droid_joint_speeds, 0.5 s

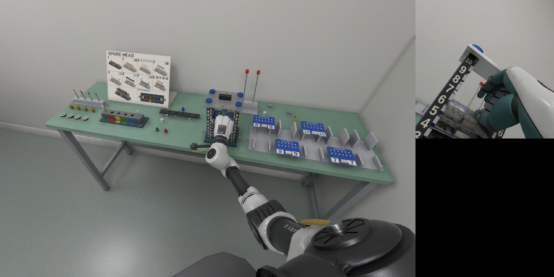R joints 21 15 52 -116 -41 132, 631 -418 152, 69 -57 -44, 34 -29 90, 20, tips 15 29 124, 24 64 126, 6 65 125, -10 41 66, -21 39 60. Torso joints 413. Base. Head -28 45. Camera 67 -42 713, 62 -33 -71, -47 -88 0

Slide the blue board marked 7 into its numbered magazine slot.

[0.03, 0.01, -0.04, -0.02, 0.00, 0.03, 0.79, 0.000, 0.000, 0.000, 0.000, 0.000, 0.000, 0.000, 0.000, 0.000, 0.000, 0.000, 0.000, 0.000, 0.000, 0.000, 0.000, 0.000, 0.000, 0.000, 0.00, 0.00]
